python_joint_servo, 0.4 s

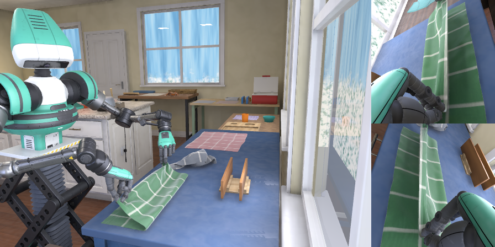R joints 32 47 -30 99 77 -71 -40, 482 -198 903, 0 0 -100, 42 91 0, 0, tips 14 40 124, 23 45 124, 6 50 125, -10 43 56, -22 42 51. L joints 33 46 -31 100 75 -71 -37, 483 182 904, 0 0 -100, -43 90 0, 0, tips 14 -42 124, 24 -49 125, 6 -51 124, -10 -43 56, -22 -41 51. Torso joints 307. Base. Camera 968 -935 1329, -31 93 -20, 95 31 -3
right.servo_j([0.562, 0.827, -0.527, 1.720, 1.351, -1.239, -0.695])
right.gripper.move(0.000)
right.move_thumb(0.014, 0.040, 0.124)
right.move_index(0.023, 0.045, 0.124)
right.move_middle(0.006, 0.050, 0.125)
right.move_ring(-0.010, 0.043, 0.056)
right.move_little(-0.022, 0.042, 0.051)
left.servo_j([0.572, 0.798, -0.544, 1.740, 1.303, -1.238, -0.641])
left.gripper.move(0.000)
left.move_thumb(0.014, -0.042, 0.124)
left.move_index(0.024, -0.049, 0.125)
left.move_middle(0.006, -0.051, 0.124)
left.move_ring(-0.010, -0.043, 0.056)
left.move_little(-0.022, -0.041, 0.051)
torso.move(0.307)
base.move(0.000, 0.000, 0.000)

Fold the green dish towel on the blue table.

right.servo_j([0.373, 0.913, -0.500, 1.849, 1.343, -1.124, -0.685])
right.move_thumb(0.021, 0.079, 0.101)
right.move_index(0.017, 0.029, 0.115)
right.move_middle(0.004, 0.030, 0.113)
right.move_little(-0.021, 0.042, 0.051)
left.servo_j([0.387, 0.884, -0.522, 1.870, 1.286, -1.126, -0.625])
left.move_thumb(0.021, -0.081, 0.102)
left.move_index(0.017, -0.029, 0.115)
left.move_middle(0.004, -0.035, 0.114)
left.move_ring(-0.010, -0.042, 0.056)
left.move_little(-0.021, -0.041, 0.051)
